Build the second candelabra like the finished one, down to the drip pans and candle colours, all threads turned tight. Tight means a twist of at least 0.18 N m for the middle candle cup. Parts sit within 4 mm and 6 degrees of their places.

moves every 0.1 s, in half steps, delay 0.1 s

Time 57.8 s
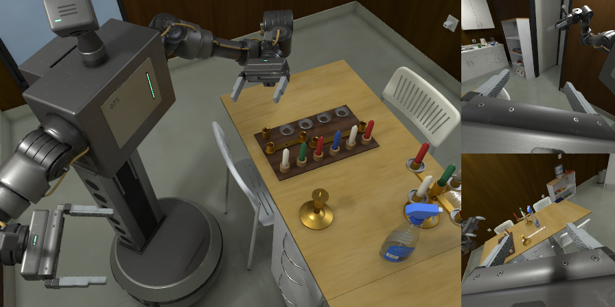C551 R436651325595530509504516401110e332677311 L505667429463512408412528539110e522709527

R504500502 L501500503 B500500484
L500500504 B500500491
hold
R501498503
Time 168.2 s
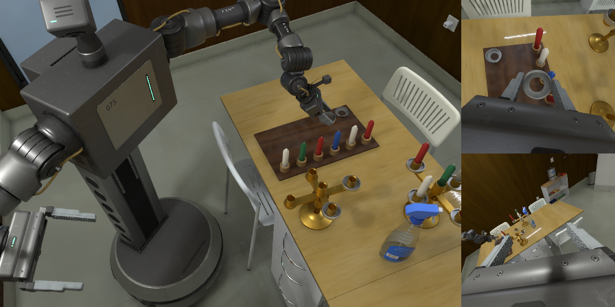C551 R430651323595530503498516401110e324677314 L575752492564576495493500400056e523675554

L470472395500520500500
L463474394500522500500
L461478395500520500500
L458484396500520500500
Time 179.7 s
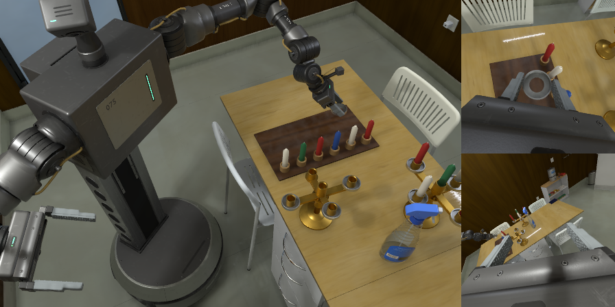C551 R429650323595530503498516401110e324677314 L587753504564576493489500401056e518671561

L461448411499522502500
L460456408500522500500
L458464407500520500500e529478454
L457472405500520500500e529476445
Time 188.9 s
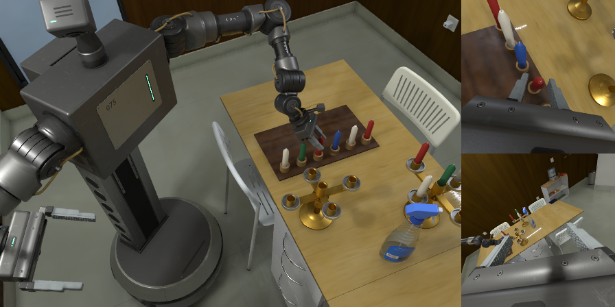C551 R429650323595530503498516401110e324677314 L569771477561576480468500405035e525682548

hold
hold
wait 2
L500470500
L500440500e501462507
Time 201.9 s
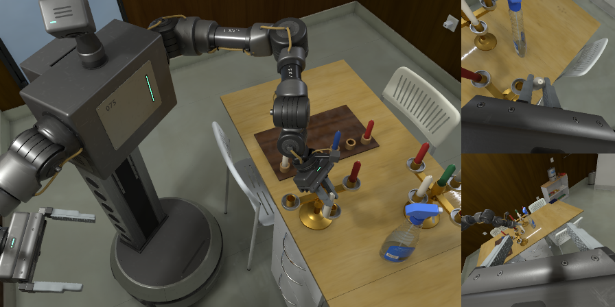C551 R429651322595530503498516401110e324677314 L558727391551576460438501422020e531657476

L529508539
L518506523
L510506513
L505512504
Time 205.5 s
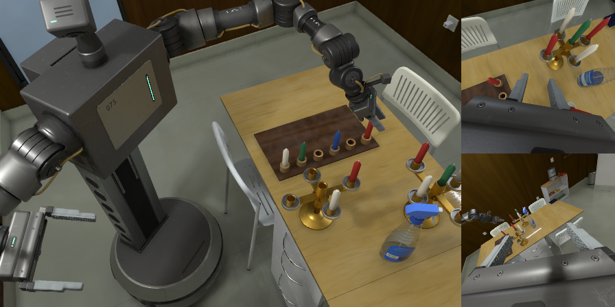C551 R429651323595530503498516401110e324677314 L607724459562577484476500403041e535656521

L528566586501482498500
L524568585500484500500
L524568585500484500500
L524566580500484500500
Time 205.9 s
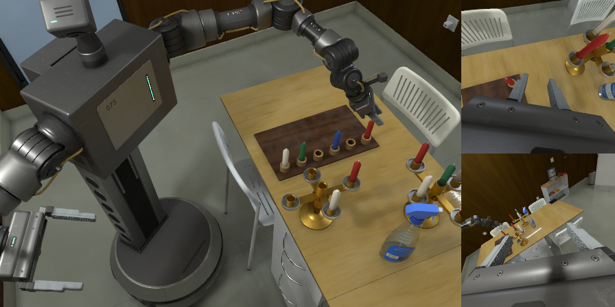C551 R430650323595530503498516401110e324677314 L613738477564577492488500401041e534664529

L520562574500484500500
L518556569500486500500
L515548555500488500500
L511540540500490500500
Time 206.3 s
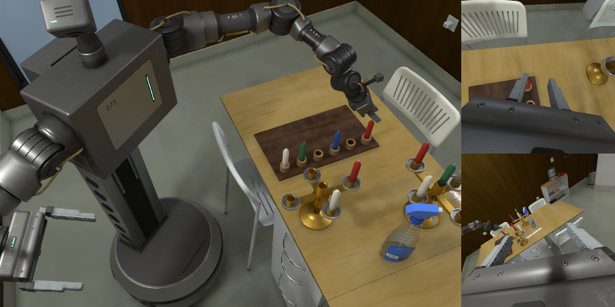C551 R430650323595530503498516401110e324677314 L617752493564577500499500400041e532672533

L506524522
hold
hold
hold
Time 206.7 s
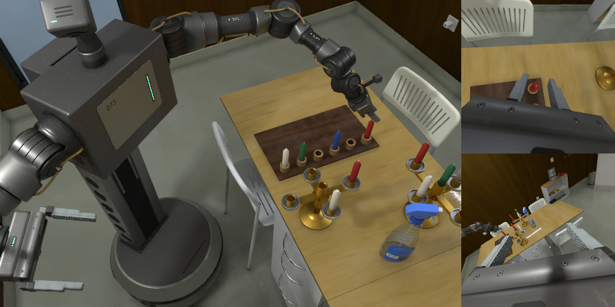C551 R430650323595530503498516401110e324677314 L618756497564577502503500400041e532675534

hold
L500522500
L500544500
L500552500
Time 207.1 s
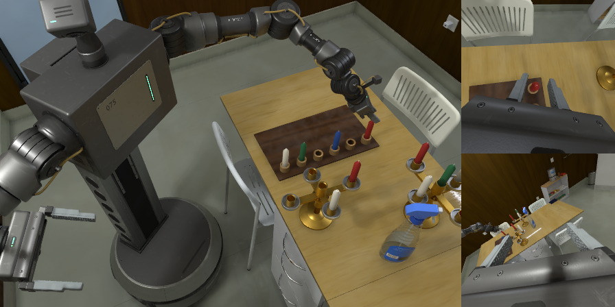C551 R429650323595530503498516401110e324677314 L618759497564577502503500400041e532676533

L500548500e499522487
L497540501e502520486
L500530500e500516489
L500520500e501514492
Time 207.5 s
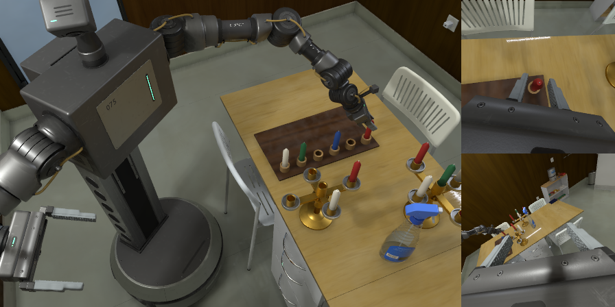C551 R430651323595530503498516401110e324677314 L618768497564577502503500400041e532681530

L500512500e500506496
hold
L500502500
hold
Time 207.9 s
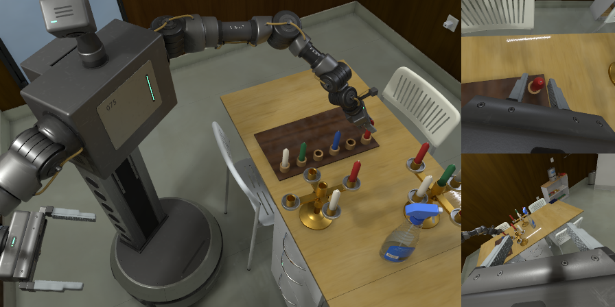C551 R430650323595530503498516401110e324677314 L618771497564577502503500400041e532683529

L500500500500500500460
hold
hold
hold
hold
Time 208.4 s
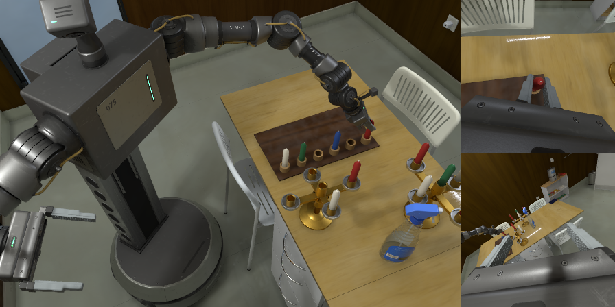C551 R430650323595530503498516401110e324677314 L618771497564577502503500400020e532683529

hold
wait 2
L498470499
L496438498
L488414488498504499500
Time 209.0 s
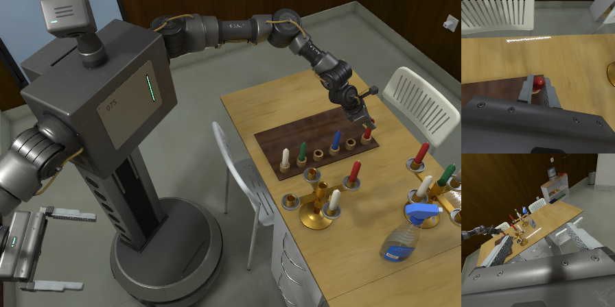C551 R430650323595530503498516401110e324677314 L618767496564577502503500400020e532682529

L473412473500510500500
L456418452500514500500
L442432437500518500500
L436438428500520500500e497462512
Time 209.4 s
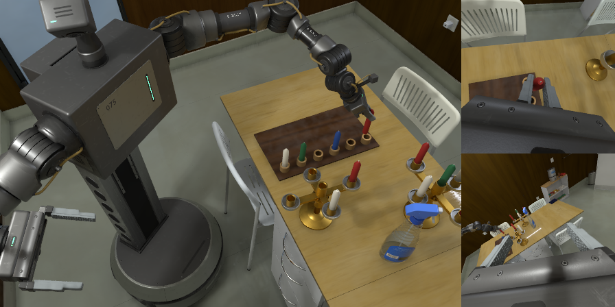C551 R429650323595530503498516401110e324677314 L611749489565576496495500400020e531671537

L436440428502520501500e500464500
L432440426502520501500e501466494
L432442426499520502500e503464488
L430442426499520502500
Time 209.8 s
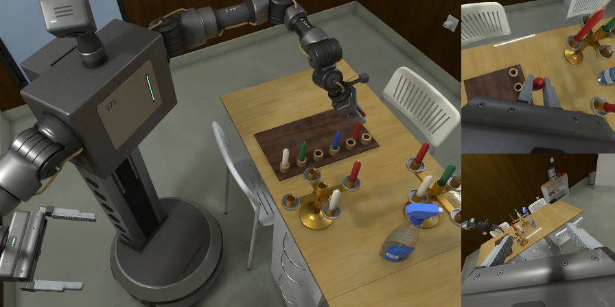C551 R429651323595530503498516401110e324677314 L597736474564576487480501402020e531664538

L430444426500520500500
L427450422500520500500
L426456419499520502500
L424464419501520503500
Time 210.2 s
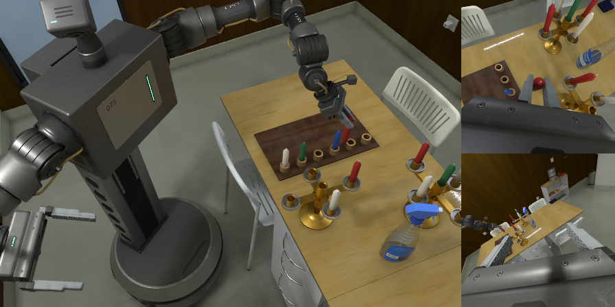C551 R429650323595530503498516401110e324677314 L581725458561576478466500406020e532657533

L424470419502520501500e510468443
L421476417500520500500e508468436
L421484417500518500500e507474433
L419494416500520500500e506482422
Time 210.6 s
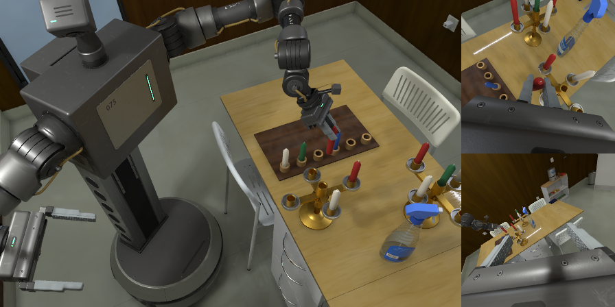C551 R430651323595530503498516401110e324677314 L565719440557576470452501412020e534650522

L421500417500520500500
L421510417499520502500
L419516416499520502500
L420520419500520500500
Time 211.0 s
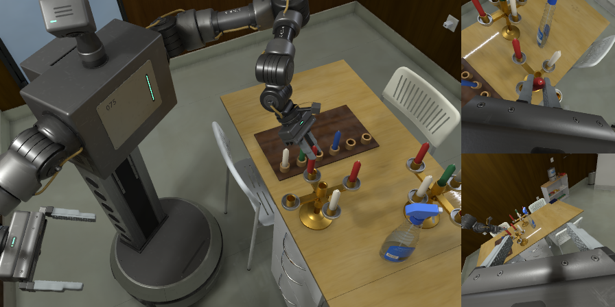C551 R429650323595530503498516401110e324677314 L548719422552577462440500420020e535648505

L420520419500520500500e488500407
L427518427500518500500
L435516434500516500500
L445518445500514500500
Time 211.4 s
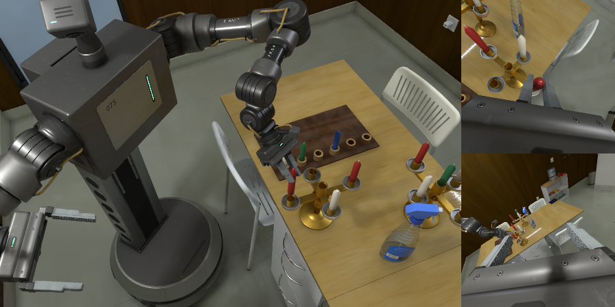C551 R429651322595530503498516401110e324677314 L531724406546577455429501429020e533649485

L459518460500510500500
L477510477
L492502492
hold
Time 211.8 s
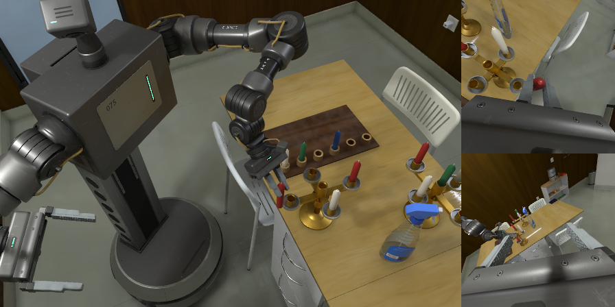C551 R429651322595530503498516401110e324677314 L524726398543577453425501433020e530651475

hold
hold
hold
L520502520
L540506537
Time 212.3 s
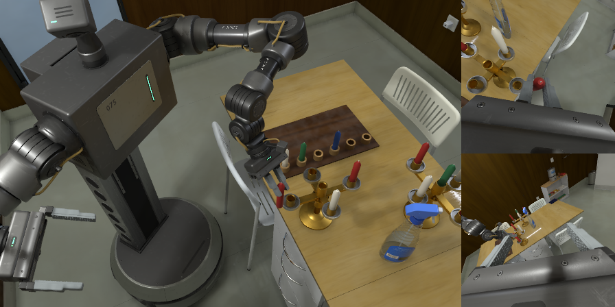C551 R429650323595530503498516401110e324677314 L524726398543577452425501433020e530651475

L543508541
L536506533
L523504521
L513506510
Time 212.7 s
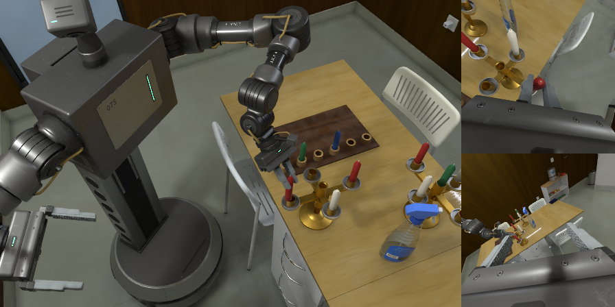C551 R430650323595530503498516401110e324677314 L532728406543577452425501433020e534654486

L505512502
L502518501
L499524502
L499528502
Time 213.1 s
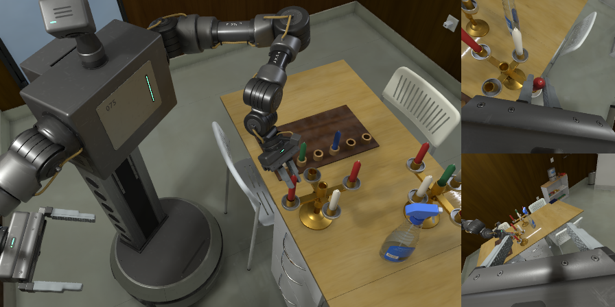C551 R429651322595530503498516401110e324677314 L534730407543577453425501433020e535657489

L500528500
L500524500e502514496
L500518500e501510498
L500512500500500500515e501508498
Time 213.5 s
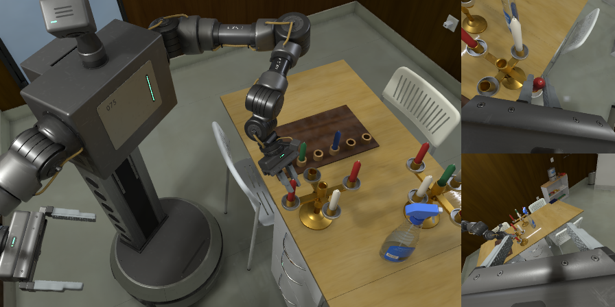C551 R429650323595530503498516401110e324677314 L534736407543577453425501433020e535661489

Le500502500
hold
hold
hold
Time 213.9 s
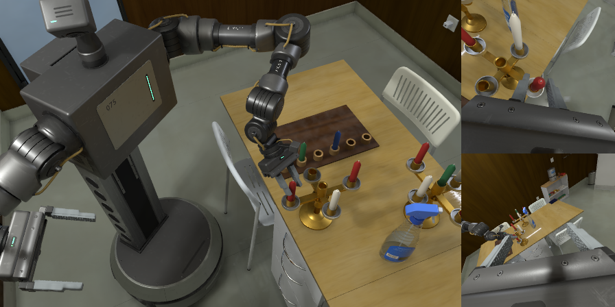C551 R429650323595530503498516401110e324677314 L534738407543577453426501433035e535662489

hold
hold
hold
hold
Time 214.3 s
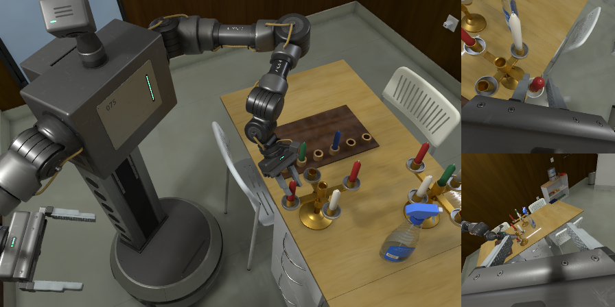C551 R429650323595530503498516401110e324677314 L534738407543577453425501433035e535662489

hold
L499470502
L499438506
L500422524
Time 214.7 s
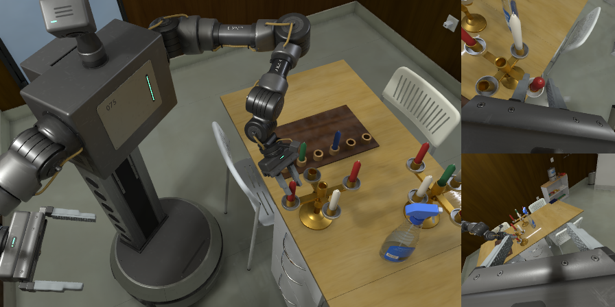C551 R430651323595530503498516401110e324677314 L534735407543577452425501433035e535660489

L501424546502500501506
L503454578
L504492600503500503500
L506526610e503518608
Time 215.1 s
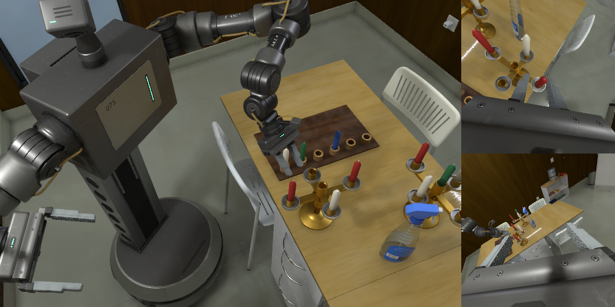C551 R429651322595530503498516401110e324677314 L534721416543577453425501434041e535649499

L507546604503500503500
L505560594503500503500
L503568589505500504500
L501574583
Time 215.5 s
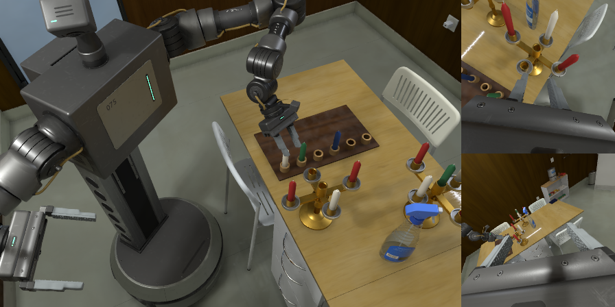C551 R430650323595530503499516401110e324677314 L535730439541579454425500433041e535657522

L502578580503500503500
L504574571
L503568563502500501500
L501558548502502501500e469532561
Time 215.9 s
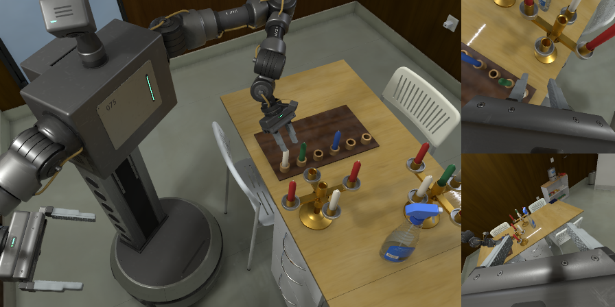C551 R429650323595530503498516401110e324677314 L535746456539581456425500433041e529671543

L500548539e472522544
L501528522501500503500e484512526
Le493506506
L501500498500500500500
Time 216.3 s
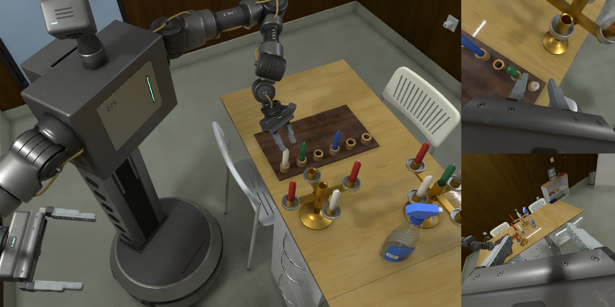C551 R429650323595530503498516401110e324677314 L535756464538582457425500434041e523677553

hold
L498502499
L500520500
L502540501
